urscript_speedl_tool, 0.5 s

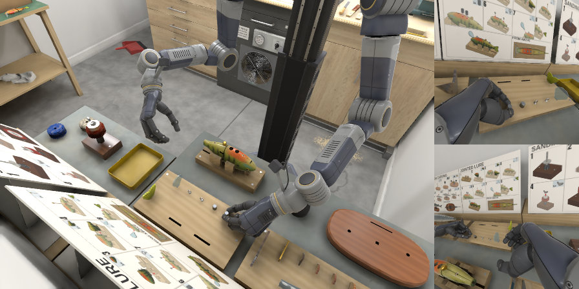R -133 583 560, 62 67 -41, -55 0 -84, 38, tips 15 20 124, 21 73 125, 4 73 125, -13 74 121, -28 76 110. L 43 674 341, -62 67 41, 55 0 84, 0, tips 15 -36 125, 16 -58 126, 6 -44 70, -10 -40 62, -21 -39 55. Base. Camera 1569, 1 75 66, 100 -2 0

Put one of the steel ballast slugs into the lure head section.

speedl(in_tool([0.000, 0.001, 0.000, 0.00, 0.00, 0.00]), a=5) # right
rq_move(153) # right
set_thumb([0.000, 0.000, 0.000]) # right
set_index([0.000, 0.000, 0.000]) # right
set_middle([0.000, 0.000, 0.000]) # right
set_ring([0.000, 0.000, 0.000]) # right
set_little([0.000, 0.000, 0.000]) # right
speedl(in_tool([0.077, 0.044, -0.053, 0.00, 0.00, 0.00]), a=5) # left
rq_move(255) # left
set_thumb([0.000, 0.000, 0.000]) # left
set_index([0.002, 0.002, -0.001]) # left
set_middle([0.000, 0.000, -0.003]) # left
set_ring([0.000, -0.001, -0.002]) # left
set_little([0.000, -0.001, -0.002]) # left
set_base([0.000, 0.000, 0.000])
